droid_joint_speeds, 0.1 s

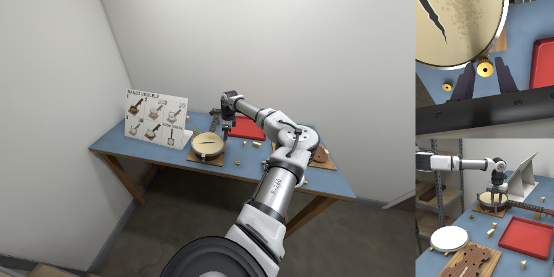R joints 39 101 -99 73 -77 85 125, 860 -37 93, 0 0 -100, 100 -6 0, 32. Torso joints 659. Base. Camera 254 8 599, 75 7 -66, 9 -100 0

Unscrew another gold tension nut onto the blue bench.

[-0.02, 0.04, -0.06, 0.00, 0.06, -0.04, 1.02, 1.00, 0.000, 0.000, 0.000, 0.00]
